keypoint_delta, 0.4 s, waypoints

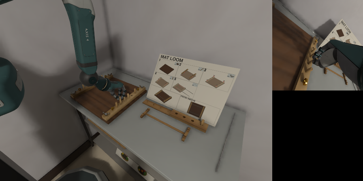R -114 432 563, 10 99 9, 74 -13 66, 1, tips 15 38 124, 24 52 125, 6 56 125. Base. Camera 526, -2 57 82, 100 4 0

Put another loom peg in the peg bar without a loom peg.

R500510500503499503497501497t500510497i499496499m500493496
